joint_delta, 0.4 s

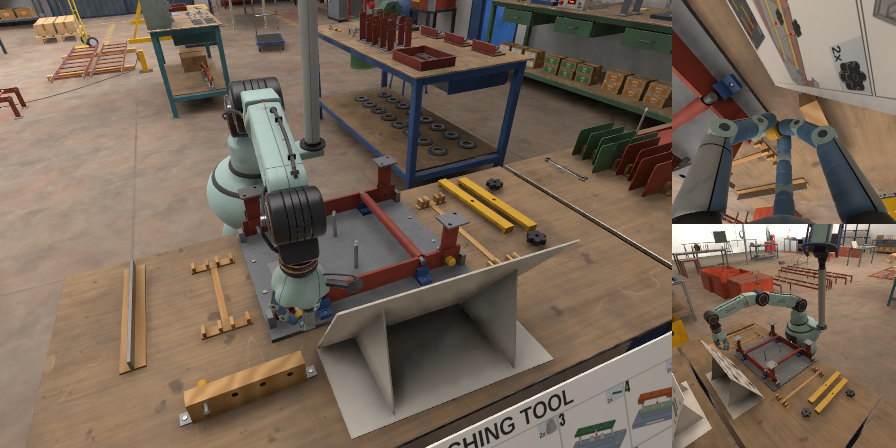R joints 5 55 41 0 84 55, 637 -57 120, -13 -1 -99, 50 -87 -5, 9, tips 0 -19 146, 1 1 144, -15 9 146. Torso joints 279. Base. Camera 1114 -156 676, -76 28 -58, 37 93 -4

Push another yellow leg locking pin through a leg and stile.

R501469652500378499491t500514493i495497497m512486491 B500500500
